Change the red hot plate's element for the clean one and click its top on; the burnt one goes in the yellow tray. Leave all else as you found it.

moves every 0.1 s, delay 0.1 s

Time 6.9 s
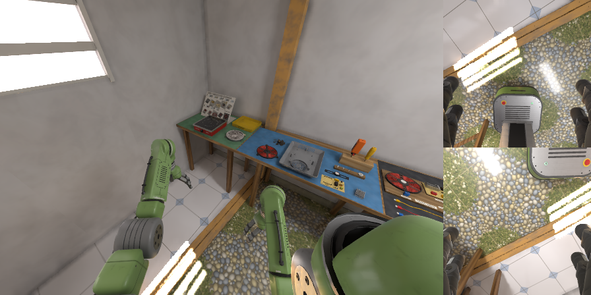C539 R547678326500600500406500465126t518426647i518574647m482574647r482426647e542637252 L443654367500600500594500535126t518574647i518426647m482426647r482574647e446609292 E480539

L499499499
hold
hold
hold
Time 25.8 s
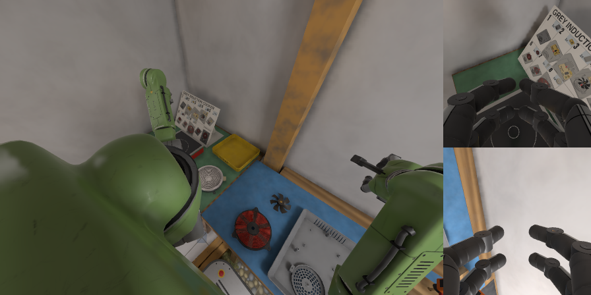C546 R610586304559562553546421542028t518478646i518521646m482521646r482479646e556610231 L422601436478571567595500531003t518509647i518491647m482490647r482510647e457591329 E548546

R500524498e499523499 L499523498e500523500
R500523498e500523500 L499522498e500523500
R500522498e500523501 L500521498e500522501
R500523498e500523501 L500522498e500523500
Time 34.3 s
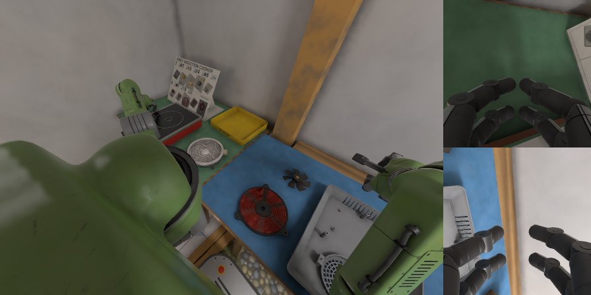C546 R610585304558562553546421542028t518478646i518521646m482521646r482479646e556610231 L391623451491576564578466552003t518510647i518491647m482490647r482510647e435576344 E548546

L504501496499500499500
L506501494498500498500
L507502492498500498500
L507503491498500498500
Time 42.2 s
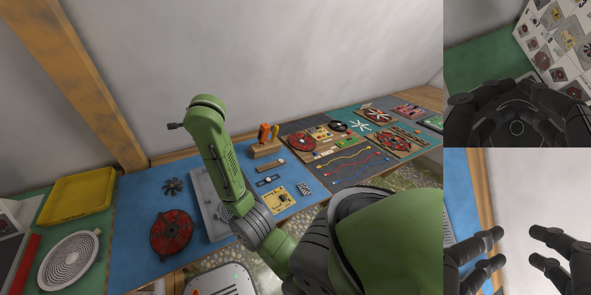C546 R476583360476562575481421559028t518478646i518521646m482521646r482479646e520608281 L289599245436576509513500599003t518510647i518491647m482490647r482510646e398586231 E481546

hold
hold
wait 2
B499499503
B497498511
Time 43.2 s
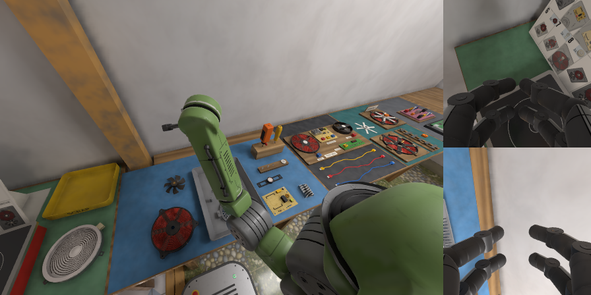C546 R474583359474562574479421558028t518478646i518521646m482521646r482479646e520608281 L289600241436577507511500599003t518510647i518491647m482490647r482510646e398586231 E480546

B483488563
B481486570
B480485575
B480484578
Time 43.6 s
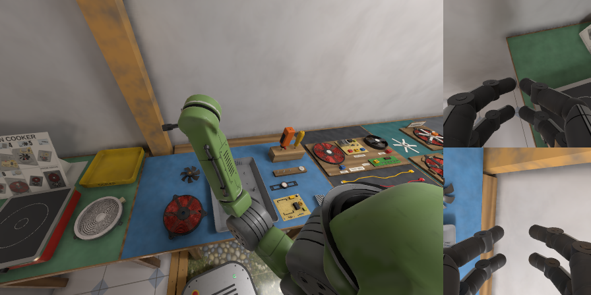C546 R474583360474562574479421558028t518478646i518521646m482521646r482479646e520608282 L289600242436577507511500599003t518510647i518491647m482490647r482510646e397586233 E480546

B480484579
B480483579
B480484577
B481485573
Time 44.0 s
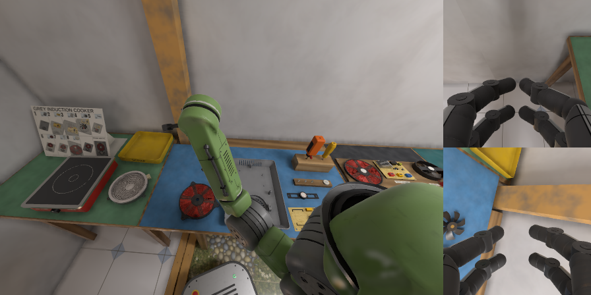C546 R474583360474562574479421558028t518478646i518521646m482521646r482479646e520608282 L289600242436577507511500599003t518510647i518491647m482490647r482510646e397586234 E480546

B482487568
B484488560
B486490552
B489492542
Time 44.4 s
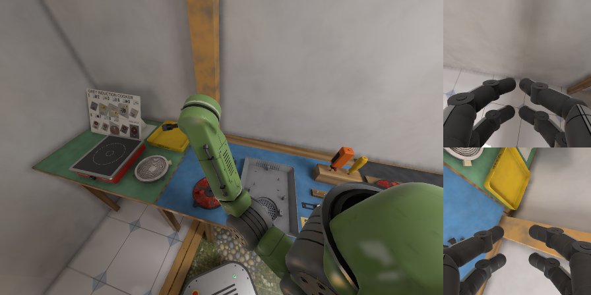C546 R473583360474562574480421558028t518478646i518521646m482521646r482479646e520608283 L289600242436577508511500599003t518510647i518491647m482490647r482510646e397586233 E480546

B492494531
B495496519
B498498509
B502500507
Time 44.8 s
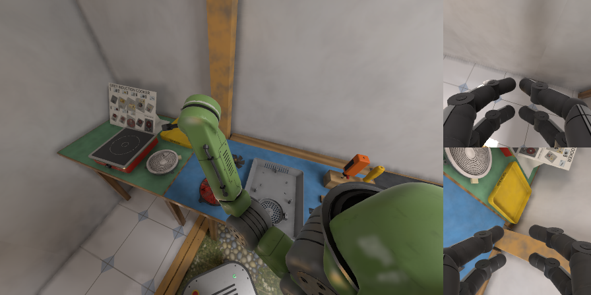C546 R473583360474562574480421558028t518478646i518521646m482521646r482479646e519608282 L288599242436577508511500599003t518510647i518491647m482490647r482510646e397586231 E480546

B505500515
B509499528
B513498541
B516497551
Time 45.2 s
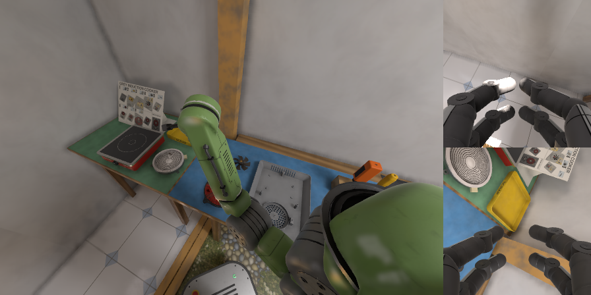C546 R473583360474562574479421558028t518478646i518521646m482521646r482479646e520608281 L289600242436577507511500599003t518510647i518491647m482490647r482510646e398586231 E480546

B519497559
B521497566
B523498572
B524498577
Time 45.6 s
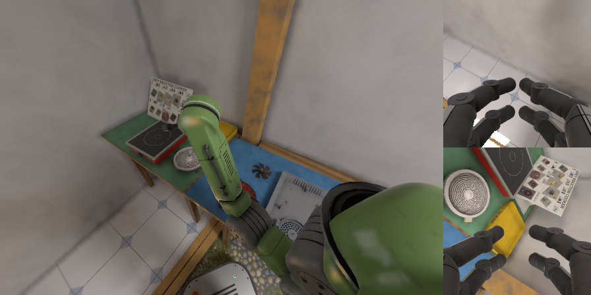C546 R473583360474562574480421558028t518478646i518521646m482521646r482479646e521608280 L288599242436577507511500599003t518510647i518491647m482490647r482510646e397586231 E480546

B526497580
B525497580
B525497578
B524497574
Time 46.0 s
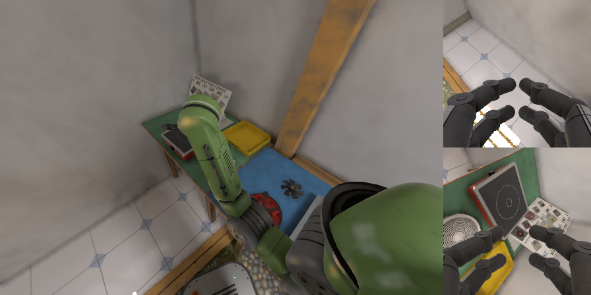C546 R473583360474562574479421558028t518478646i518521646m482521646r482479646e521608280 L289600242436577507511500599003t518510647i518491647m482490647r482510646e398586231 E480546

B522497569
B520498563
B517498554
B514498545
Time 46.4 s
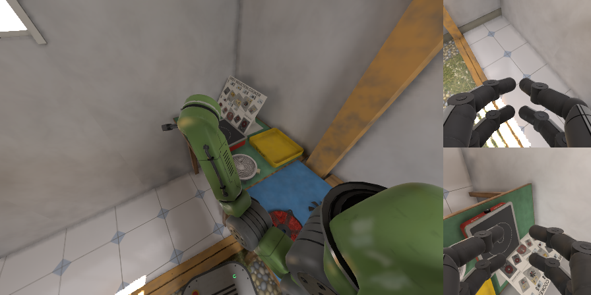C546 R473583360474562574480421558028t518478646i518521646m482521646r482479646e521608280 L289599241436577507511500599003t518510647i518491647m482490647r482510646e398586230 E480546

B510499534
B507499523
B504499510
hold
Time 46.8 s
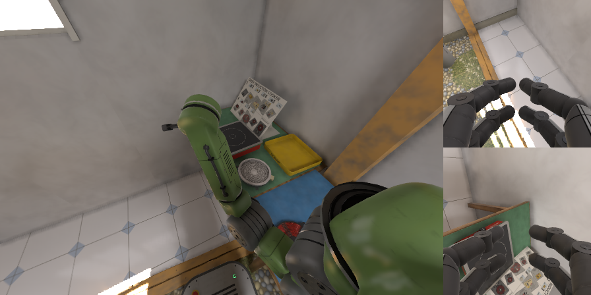C546 R474583359474562574479421558028t518478646i518521646m482521646r482479646e520608281 L289600241436577507511500599003t518510647i518491647m482490647r482510646e398586229 E480546

hold
hold
hold
R507505502499500500500e502504503 L501501515500505501500t500502500i500498500m500498499r500501500e499499500
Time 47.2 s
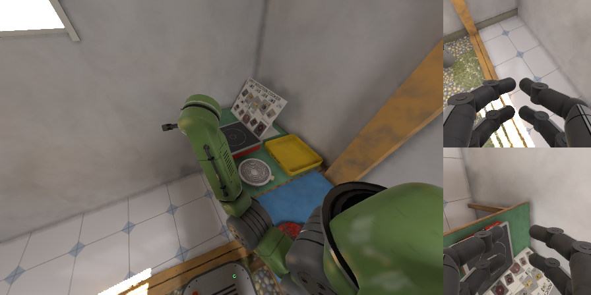C546 R473583360474562574480421558028t518478646i518521646m482521646r482479646e519608282 L289599242436577507511500599003t518510647i518491647m482490647r482510646e397586230 E480546

R516511505498499499500 L502502531500510502500t500507500i500493500m500493499r500507500
R527519510496499498500 L503502540500512503500t500513500i500487500m500487500r500512500
R535525513495498498500 L504502543501513503500t500516500i500483500m500483500r500517500
R541531515494498498500 L506503545501514503500t500515500i500484500m500484500r500516500
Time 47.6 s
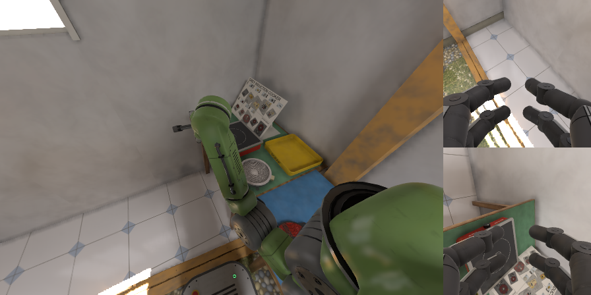C546 R481589363475565571477424561028t518478646i518521646m482521646r482479646e523610282 L289600255436575516525500597020t518519647i518482647m482482646r482517646e398586232 E480546

R545534516494498498500 L508503547501515504500
R546535516494498497500 L509503549500515504500
R545535516493497497500 L511503551500516504500
R545535517493497497500 L514503553501516504500
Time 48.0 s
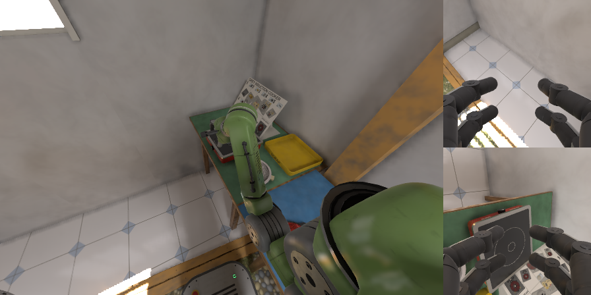C546 R499604369475572564472431567028t518478646i518521646m482521646r482479646e533615281 L292602276437572530545502589045t518531647i518470647m482469646r482531646e399589237 E480546

R545536517493498497500e514510506 L516504554501517505500e503503508
R546536517494498497500 L519503556502517505500
R546535517494498497500 L522502556502517506500
R546535516493498497500 L525502556502517506500
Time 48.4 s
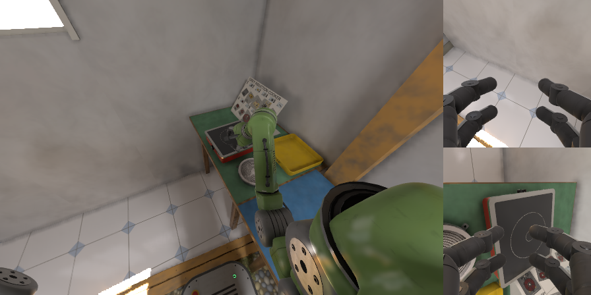C546 R518619377475579556467439572028t518478646i518521646m482521646r482479646e540619283 L299603300442567546565505576046t518531647i518469647m482469646r482531646e401590243 E480546

R544534516493498497500 L528503557502518506500
R540530514495498497500 L531502557502518506500
R533525512496499497500 L534502556503518507500
R523517508497499498500 L537501555503518507500
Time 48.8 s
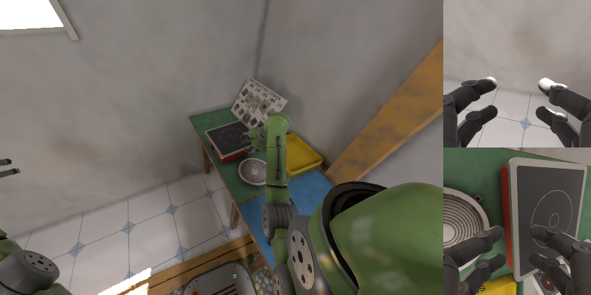C546 R536633383476585547462448576028t518478646i518521646m482521646r482479646e545620287 L311604325450561562582510557046t518531647i518469647m482469646r482531646e404593249 E480546

R515510504 L540502554503518507500
R507505501 L543501553504517507500
L545502551504517507500
L548501549504517507500
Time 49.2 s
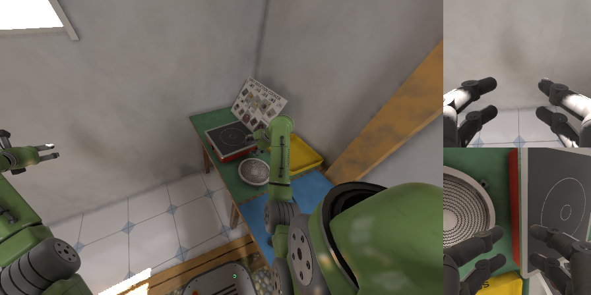C546 R541638385477586545461450577028t518478646i518521646m482521646r482479646e547620289 L329605349461553575592517535046t518531647i518469647m482469646r482531646e409597255 E480546

L550502547505517507500
L552500545505516508500
L554500542505516508500
L556500539506516508500
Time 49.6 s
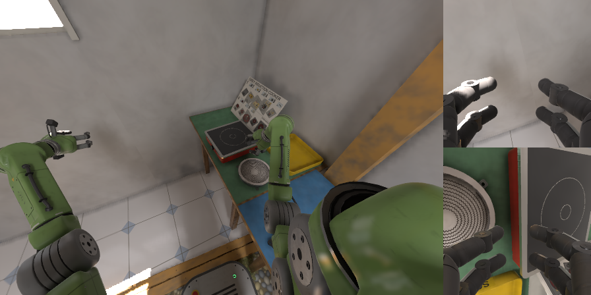C546 R541637385477586545461450577028t518478646i518521646m482521646r482479646e547620289 L351606370475545586595527514046t518531647i518469647m482469646r482531646e415601260 E480546

L557502537506515507500
L558501534506514507500
R500499499499500500500 L559500531506514507500
L559500527507513507500
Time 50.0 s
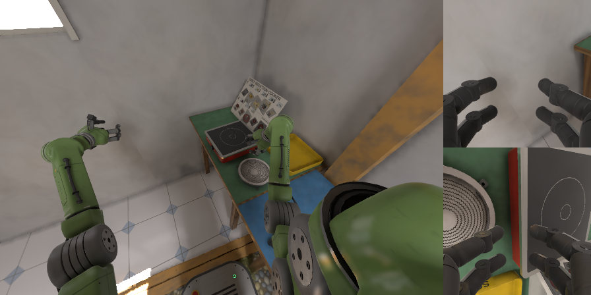C546 R541637385477586545461450577028t518478646i518521646m482521646r482479646e547620289 L376606386490535593593537496046t518531647i518469647m482469646r482531646e421606265 E480546

L559501524507513506500
L559501521507512506500
L559500519507511506500
L558502515506511506500
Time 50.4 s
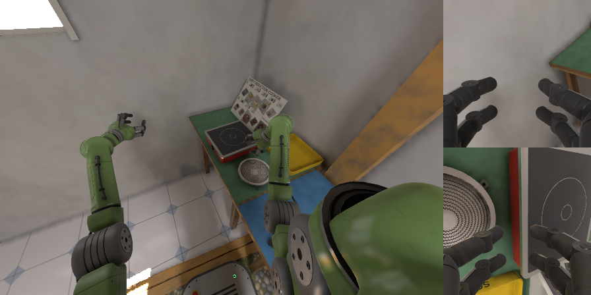C546 R541637385477587544461450577028t518478646i518521646m482521646r482479646e547620289 L401606396504526597587547484046t518531647i518469647m482469646r482531646e428610267 E480546

L556502512506510506500
L555501510507510505500
L554501508506509505500
L551501505506508505500
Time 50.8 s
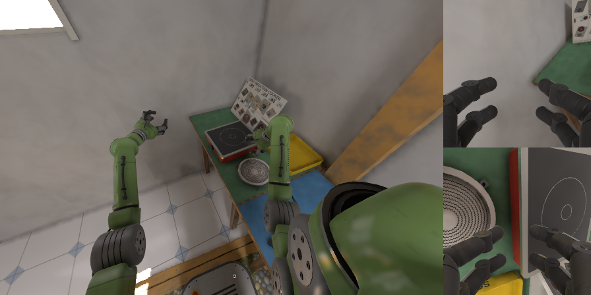C546 R541637385477587544461450577028t518478646i518521646m482521646r482479646e547620289 L426607402516518597580555476046t518531647i518469647m482469646r482531646e435614268 E480546

L549502503506508504500
L547502502506507504500
L544502500505506504500
L541502498505506503500
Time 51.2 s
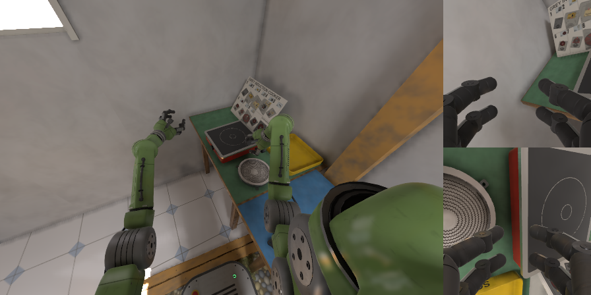C546 R541637385477587544461450577028t518478646i518521646m482521646r482479646e547620289 L447608404525511596573563474046t518531647i518469647m482469646r482531646e442618269 E480546

L536502497504505503500
L522501498503503502500
L508499498
hold
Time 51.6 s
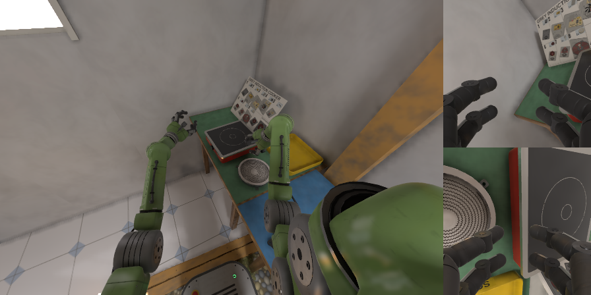C546 R541637385477587544461450577028t518478646i518521646m482521646r482479646e546620289 L459609403530508595569567473046t518531647i518469647m482469646r482531646e446620268 E480546

hold
hold
hold
L498499498
R499499499 L497499498
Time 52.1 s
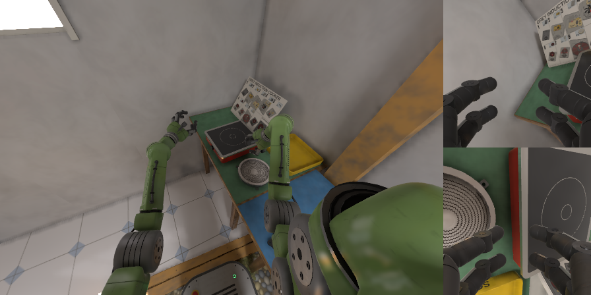C546 R541637385477587544461450577028t518478646i518521646m482521646r482479646e547620289 L460609403530508595569567473046t518531647i518469647m482469646r482531646e446620268 E480546

hold
hold
R499499498
hold
L500500498
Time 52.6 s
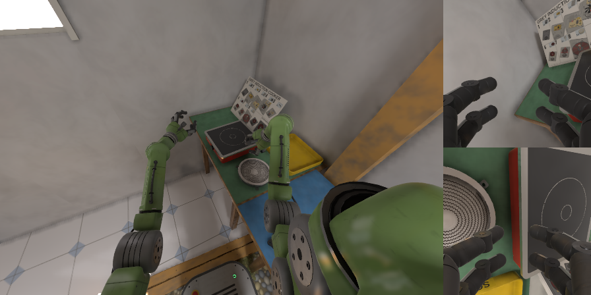C546 R540638384477587544461450577028t518478646i518521646m482521646r482479646e546620289 L459609403530508595569567473046t518531647i518469647m482469646r482531646e446620268 E480546

R500505499e500499501 L500505498e499510502
R500513499e500516502 L500513499e499517503
R499518498e500515503 L499517499e499519502
R499513499e500519502 L499514499e499515502
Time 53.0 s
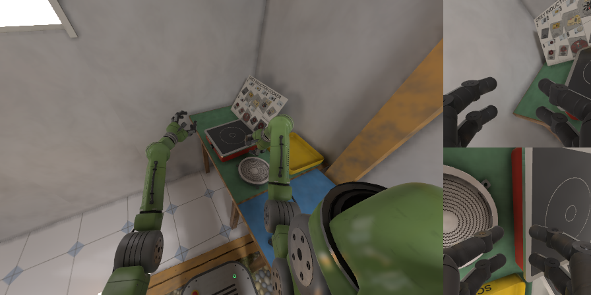C546 R540638385477587544461450577028t518478646i518521646m482521646r482479646e546619289 L459609403530508595569567473046t518531647i518469647m482469646r482531646e446620268 E480546

R500506499501500500500 Le499507501
Re500505501 L500502498e500502501
Le500499502
Re499499501 Le500499501
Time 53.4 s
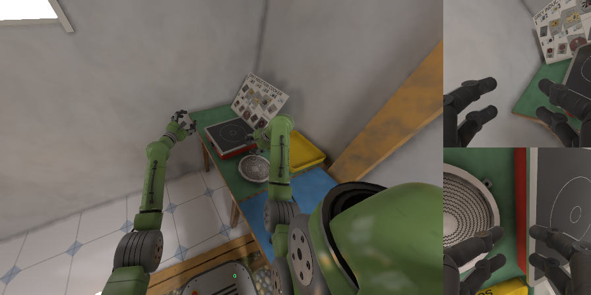C546 R540637385477586545461450577028t518478646i518521646m482521646r482479646e547620289 L459609403530508595569567473046t518531647i518469647m482469646r482531646e446621268 E480546

R499499499
R499499500
R497504504501500501500
R494509509503500501500
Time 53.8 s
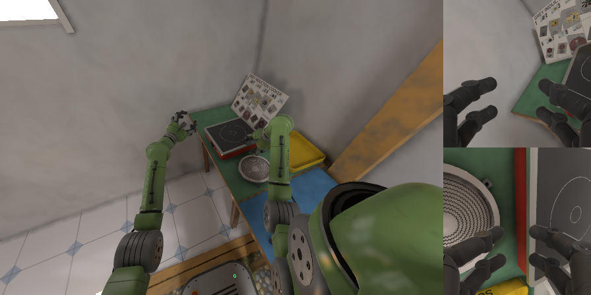C546 R540638385477586545461450577028t518478646i518521646m482521646r482479646e546620289 L459609403530508595569567473046t518531647i518469647m482469646r482531646e446621268 E480546

R491515515505500502500
R489519520507500503500
R489520521509500505500
R490519518511501506500
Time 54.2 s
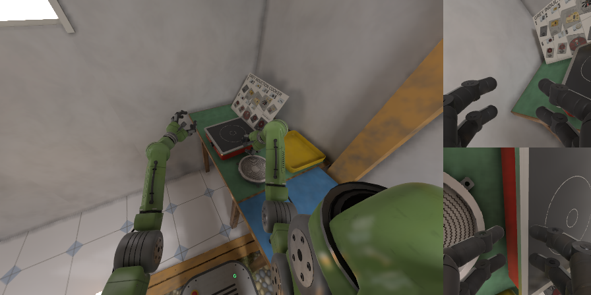C546 R536644393474582551463443573028t518478646i518521646m482521646r482478646e546624290 L459609403530508595569567473046t518531647i518469647m482469646r482531646e446621268 E480546

R492515513511501505500
R494510509510500504500
R496505507507500503500
R497502505
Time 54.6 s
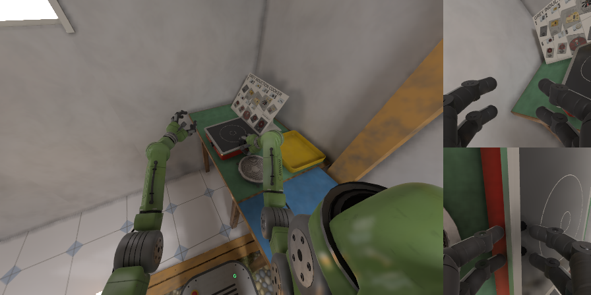C546 R533650399469572562468431564028t518478646i518521646m482521646r482478646e546630288 L459609403530508595569567473046t518531647i518469647m482469646r482531646e446621268 E480546

R497499503
R498496501
R498494501
R498493501
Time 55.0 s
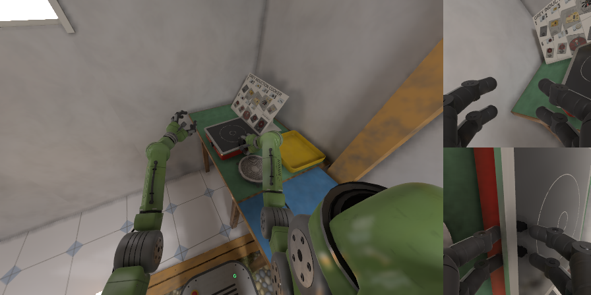C546 R533650400468571563468430564029t518477647i518521646m482521646r482477647e545630288 L459609403530508595569567473046t518531647i518469647m482469646r482531646e446621268 E480546

R499491500
R499490500t500503499r500503499
R499489500t500505499r500504499
R499488500t500505499i500499500m500499500
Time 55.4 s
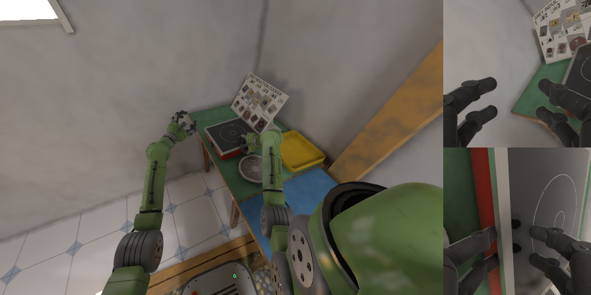C546 R532649400468571562468430564033t518473648i518521646m482521646r482473647e545629288 L459609403530508595569567473046t518531647i518469647m482469646r482531646e446621267 E480546

R499487500t500508498i500494499m500494499r500510498
R498489500t500512497i500489497m500489497r500515496
R499492500t500513496i500489496m500489496r500516495
Rt500510497i500495498m500495498r500512496
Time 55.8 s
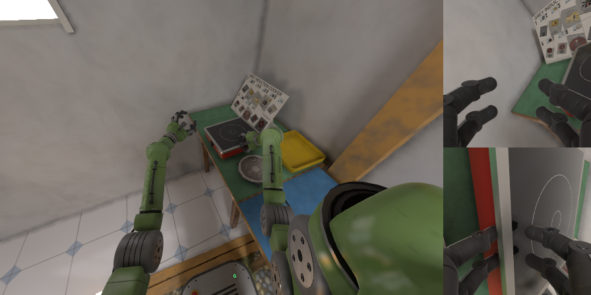C546 R532646401469571563468430564024t518475647i518515645m482515645r482475647e545629289 L459609403530508595569567473046t518531647i518469647m482469646r482531646e446621267 E480546

Rt500505498i500502501m500502501r500508498
Rt500502499i500505502m500505502r500504499
Rt500501499i500507502m500507502r500502499 L499499498500501500500t500502500i500498500m500498500r500502500
R499496498t500502499r500503499 L501502496500504503500t500508500i500492500m500492500r500508500
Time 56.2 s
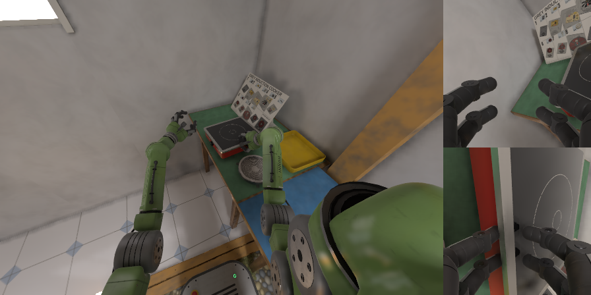C546 R532646401469571563468430564023t518475647i518514645m482514645r482476647e545628289 L459609403530508595569567472046t518531647i518469647m482469646r482531646e446621267 E480546

R499497497i500504501m500504501r500503499 L504505494501507507500t500513500i500487500m500487500r500513500
R500499497t500507498i500499500m500499500r500508498 L509512491502513512500t500516500i500484500m500484500r500516500
R500499497t500511497i500493498m500493498r500514496 L513518488502518517500t500511500
R500500497t500513496i500491497m500491497r500516495 L516523486502523522500
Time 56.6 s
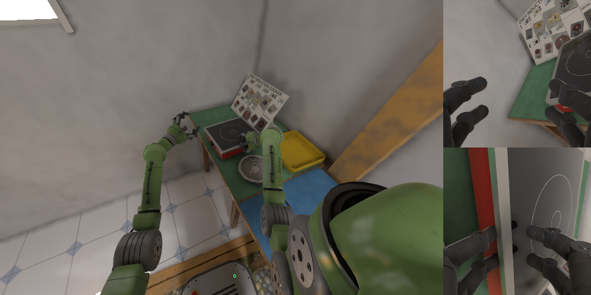C546 R532647401468571563468429563029t518473647i518518646m482518646r482474647e545629289 L462613400542511590555575465074t518546647i518456647m482455646r482545647e444622268 E480546

R500501497t500511497r500514496 L519526485502527526500
R500503498t500506499i500499500m500499500r500509498 L520527484502528527500
R500502498t500503500i500504502m500504502r500505499 L521527484503529527500
R499501498t500502499i500506502m500506502r500503499 L522528485502529527500
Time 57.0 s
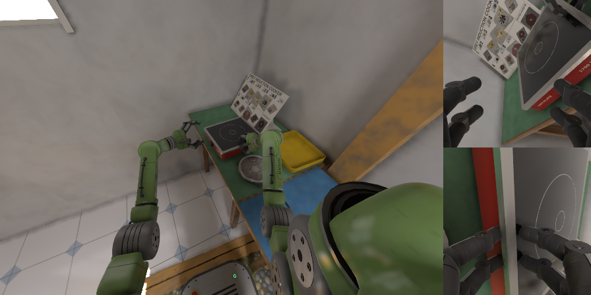C546 R532649400468571563468430564017t518478647i518511643m482511643r482478646e545629288 L471625394565529570509589455081t518549647i518452647m482451646r482549646e442621273 E480546

R499501498t500502499i500506502m500506502r500503499 L523528486502528527500
Rt500502499i500505501m500505501r500503499 L525526489502525524500
R500500498i500504501m500504501r500502499 L528525493501522520500
Ri500503501m500503501 L529521499501516515500
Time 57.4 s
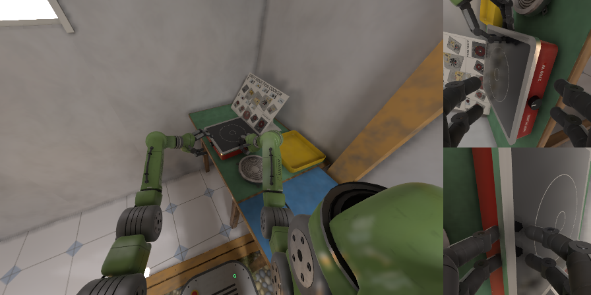C546 R532649400468571563468429563025t518476647i518517646m482517646r482477647e545630288 L482638389573552544460585466081t518549647i518451647m482451646r482549646e443614283 E480546

R500500498t500501500r500501500 L528517504500510510500
Ri500502500m500502500 L526513507500504505500
L523509508500501502500
L518507507500500501500
